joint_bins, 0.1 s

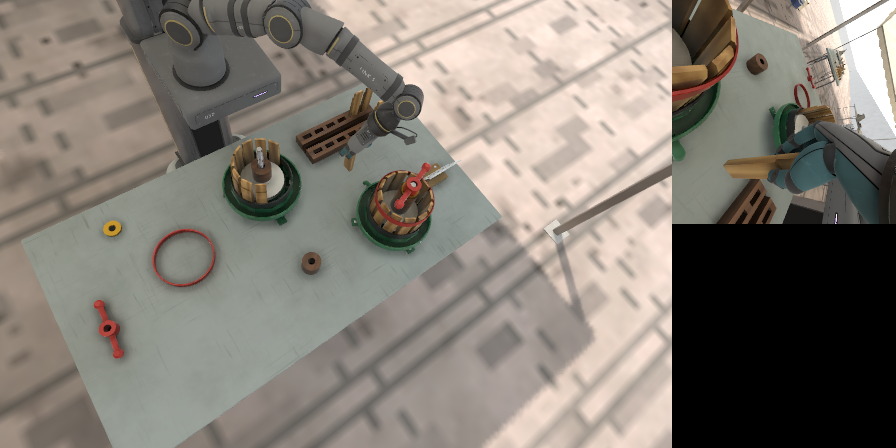R joints -40 64 -15 46 -7 100 110, 474 219 926, -34 8 -94, 5 -99 -10, 7, tips 12 29 104, 20 49 105, 6 49 105. Torso joints 580. Base. Camera 856 -231 1775, -25 32 -92, 56 82 13

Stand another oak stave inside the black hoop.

137 120 125 140 139 128 145 0 128 128 128 128 128 128 128 128 128 128 128 128 128
